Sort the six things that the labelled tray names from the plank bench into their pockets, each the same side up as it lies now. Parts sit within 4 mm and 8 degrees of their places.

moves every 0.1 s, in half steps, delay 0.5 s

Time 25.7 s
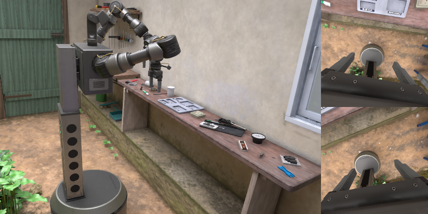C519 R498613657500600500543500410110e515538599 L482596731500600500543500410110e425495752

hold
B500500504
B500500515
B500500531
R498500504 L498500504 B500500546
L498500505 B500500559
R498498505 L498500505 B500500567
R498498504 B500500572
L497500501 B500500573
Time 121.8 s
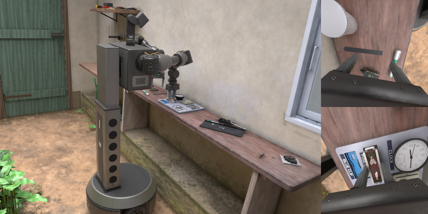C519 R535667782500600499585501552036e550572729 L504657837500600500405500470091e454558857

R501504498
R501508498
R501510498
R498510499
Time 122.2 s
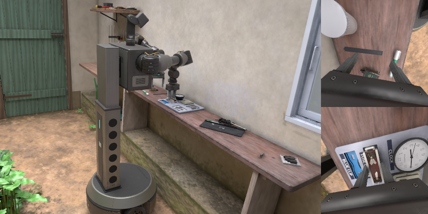C519 R535667782500600499585500552036e550572729 L503657837500600500405500470091e454558857

R498510499
R498510499
R500508500
hold
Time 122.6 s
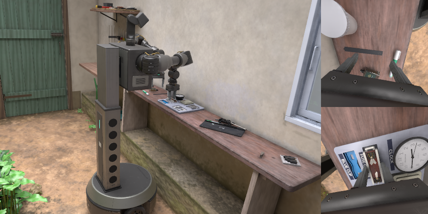C519 R535669782500600499585501552036e550573729 L503657837500600500405500470091e454558857

hold
hold
R501500498500500500510
R501500498500500500509
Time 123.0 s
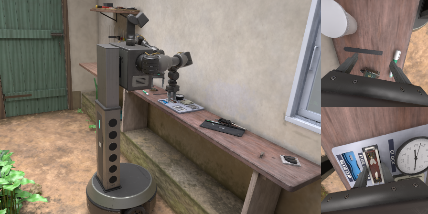C519 R535671782500600499585501552036e550574729 L504657837500600500405500470091e454558857

hold
hold
hold
hold
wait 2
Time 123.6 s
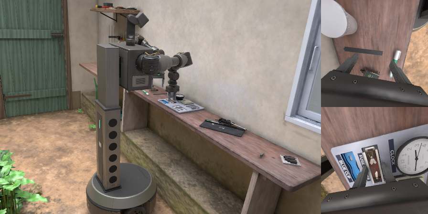C519 R535671782500600499585501552046e550575729 L504657837500600500405500470091e454558857

R500480500
R498460499
R493434497
R486420492
R480422486503500499500
R476438485
R480458486
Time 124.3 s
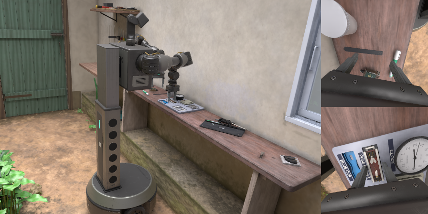C519 R535667782500600499585500552045e550572729 L504657837500600500405500470091e454558857

R488474492
R494490495
R498496499
hold
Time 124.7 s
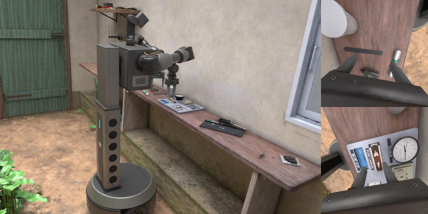C519 R531652780501600501585499552045e552562726 L503657837500600500405500470091e454558857

hold
hold
hold
hold
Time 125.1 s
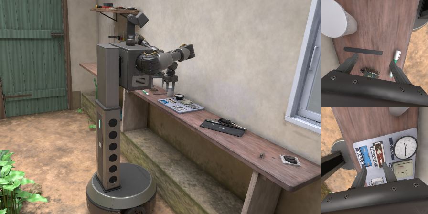C519 R530649779500600501585499552045e553560725 L503657837500600500405500470091e454558857

hold
hold
hold
hold
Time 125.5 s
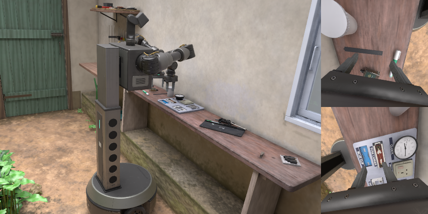C519 R530649779500600501585499552045e553560726 L504657837500600500405500470091e454558857

hold
hold
hold
hold
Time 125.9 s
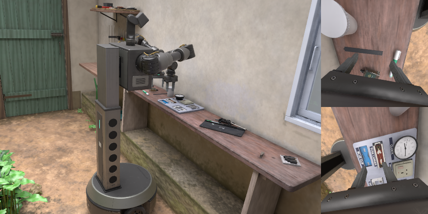C519 R530649779500600501585499552045e553560726 L504657837500600500405500470091e454558857

done
